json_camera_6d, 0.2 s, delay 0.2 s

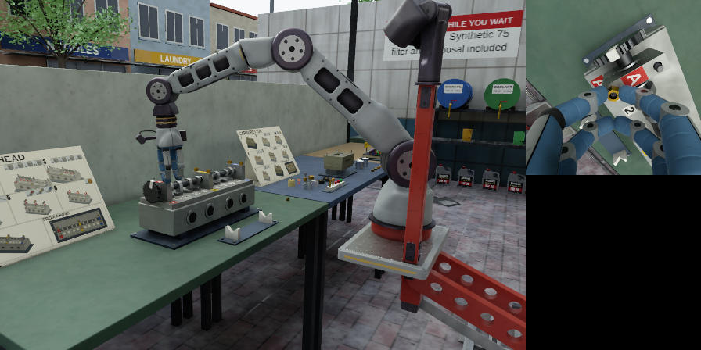R -269 6 1161, 5 97 23, -47 -18 86, 9, tips 18 -12 147, 18 13 147, -18 7 144, -18 -6 144. Base. Camera 441, 2 -98 -20
{"arm": {"position": [-0.269, 0.006, 1.161], "rotation": [-0.882, 0.149, -0.446, -0.468, -0.181, 0.865], "gripper": 0.009, "thumb": [0.018, -0.012, 0.147], "index": [0.018, 0.013, 0.147], "middle": [-0.018, 0.007, 0.144], "ring": [-0.018, -0.006, 0.144]}, "base": [0.000, 0.000, 0.000]}

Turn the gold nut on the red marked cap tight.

{"arm": {"position": [-0.269, 0.009, 1.146], "rotation": [-0.892, -0.033, 0.450, 0.449, -0.176, 0.876], "gripper": 0.000, "thumb": [0.018, -0.004, 0.143], "index": [0.018, 0.002, 0.143], "middle": [-0.018, 0.004, 0.143], "ring": [-0.018, -0.002, 0.143]}, "base": [0.000, 0.000, 0.000]}
